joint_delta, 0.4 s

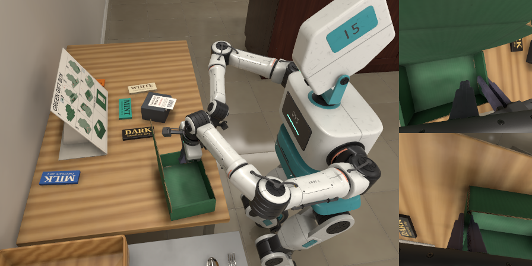R joints 94 37 -102 117 -123 74 -99, 512 -113 45, 52 5 -85, -10 100 0, 8. L joints 99 16 -90 82 -83 77 -109, 519 -29 127, 13 -27 -95, 6 -96 28, 0. Torso joints 277. Base. Camera 623 712 1018, -15 -69 -71, -98 17 4

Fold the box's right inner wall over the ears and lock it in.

R495499497490507496495496 L453355519268539498412500
